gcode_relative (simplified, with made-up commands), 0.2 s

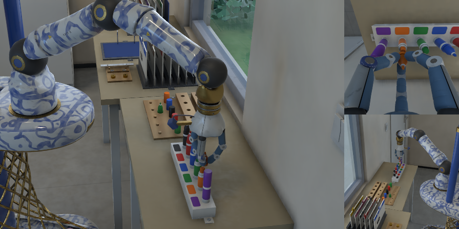R 629 -174 127, -1 1 -100, 13 99 1, 11, tips 0 -11 145, 12 8 146, -12 6 146. Base. Camera 758 -1243 867, -18 85 -49, 98 22 3

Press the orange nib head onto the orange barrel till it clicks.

G91 G1 X-0.1 Y-1.0 Z-4.1 A0.0 B0.0 C0.0 S0.0
M100 (thumb) 0.0 -4.3 2.8
M100 (index) 3.9 2.6 3.4
M100 (middle) -4.0 3.0 3.5
